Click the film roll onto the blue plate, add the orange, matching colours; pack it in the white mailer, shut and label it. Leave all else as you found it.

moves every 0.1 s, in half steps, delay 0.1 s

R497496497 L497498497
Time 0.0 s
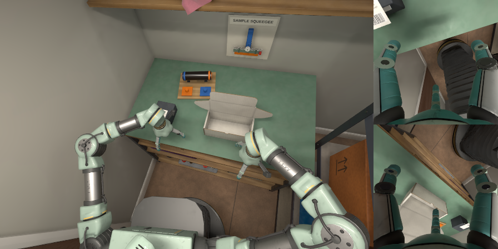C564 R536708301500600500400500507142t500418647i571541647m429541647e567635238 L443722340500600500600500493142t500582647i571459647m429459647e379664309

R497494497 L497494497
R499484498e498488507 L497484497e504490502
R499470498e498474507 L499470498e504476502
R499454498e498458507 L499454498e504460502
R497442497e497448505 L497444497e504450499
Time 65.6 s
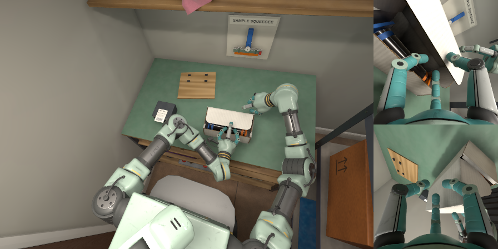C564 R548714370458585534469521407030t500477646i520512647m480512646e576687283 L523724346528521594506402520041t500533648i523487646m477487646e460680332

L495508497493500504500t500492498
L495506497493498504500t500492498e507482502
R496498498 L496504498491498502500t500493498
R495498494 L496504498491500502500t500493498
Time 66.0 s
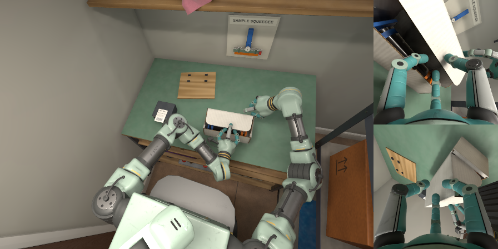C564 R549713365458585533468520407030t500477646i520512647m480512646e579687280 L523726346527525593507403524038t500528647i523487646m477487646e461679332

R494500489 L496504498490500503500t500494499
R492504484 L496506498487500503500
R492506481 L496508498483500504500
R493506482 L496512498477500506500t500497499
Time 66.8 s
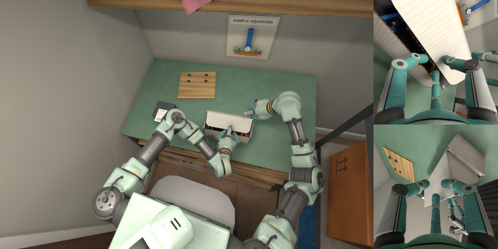C564 R547715361458585533468520407029t500477646i520510646m480512646e581690276 L523729345525545586512411543035t500523646i523487646m477487646e460671334

R493506485 L496512498468500508500t500501501
R492508484i501504501 L496512498468500508500t500502501
R493510482 L495512497470500507500
R492512481 L495514494472500507500t500502501
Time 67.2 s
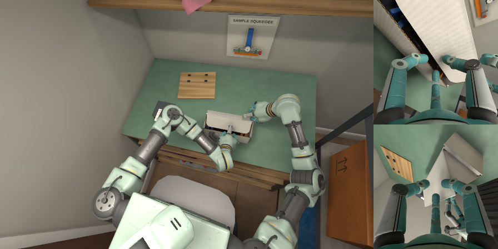C564 R547716359458585533468520407030t500477646i520510646m480512646e582691274 L523732344522561576517421558035t500524646i523487646m477487646e458667336

R492516478i500504501 L495516491478500505500t500503501
R489518478i501505501 L493520488484500506500
R491518479 L493520488490500503500
R492514481i501506501 L493516488494500502500t500504501
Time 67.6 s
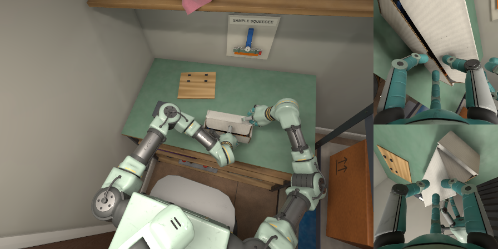C564 R546719356458585533468520407029t500477646i519509646m480512646e583694271 L522736342520572567520430569035t500524646i523487646m477487646e456667338

R493510485 L494510492496498501500t500505502
Ri501507502
Ri502508502 L496500498t500505502
hold
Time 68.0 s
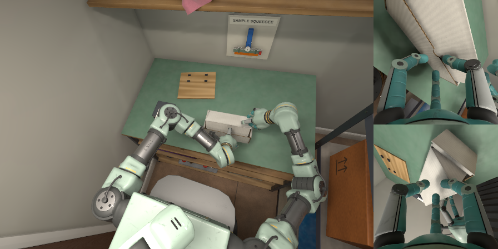C564 R545721354458585533468520407029t500477646i519509646m480512646e583695269 L521738340518574565521433571036t500524646i523487646m477487646e456668337

R496500498i502509502 Lt500505501
Ri503509502
R495502497i503510502 L497496500t500510501i503498500m497498500
R491510489 L491490495t500510501
R490520482 L484482487t500510501
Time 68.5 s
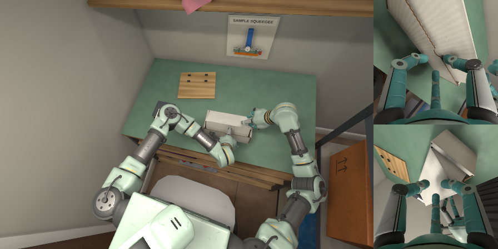C564 R545722353458585533468520407029t500477646i519510646m480512646e583695269 L521738340518574564521433571039t500527646i524486646m476486646e456668337

R489528478i504509502 L477476485t500508501
R491532479 L473474483t500505501
R492534484 L469476487
R493532488i505506502 L467478491t500496499
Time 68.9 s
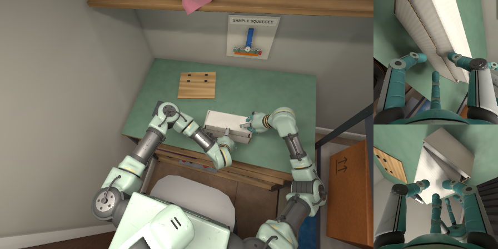C564 R544727350458585533468520407030t500477646i519514647m480512646e583699266 L518735338518574565521433571048t500536647i526485646m474485646e455665338

R495526491 L466480497502500499500t500494499
R495522494i505504502 L463480499t500494499
R496522495i505503501 L451480504
R496520495i505502501 L435478510504500499500
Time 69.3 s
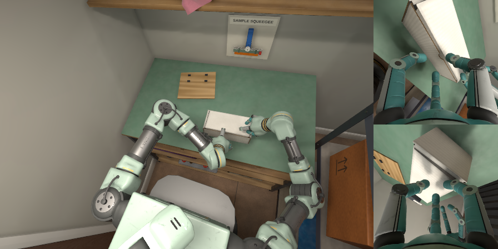C564 R544732349458585533468520407031t500477646i520515647m480512646e583702264 L512732337519574565520432571045t500531647i526485646m474485646e452662340

Ri505501501 L413476517507502499500
R497504497i505501502 L394476526509502498500
Ri505501502 L379482530510500497500
Ri505500502 L375488534512500495500
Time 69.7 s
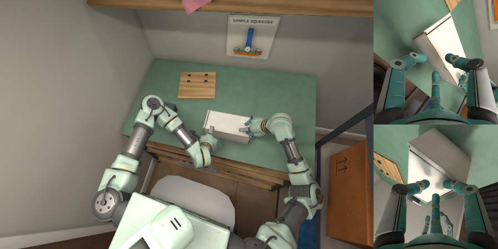C564 R543734349458584533468520407031t500477646i520514647m480512646e582703263 L497728341520571568520429568044t500530646i526485646m474485646e440659344

L373496532512500495500
Ri504500501 L373500532513500497500
Ri504499501 L373506532513500497500e336538488
L373510532513502497500e320552468
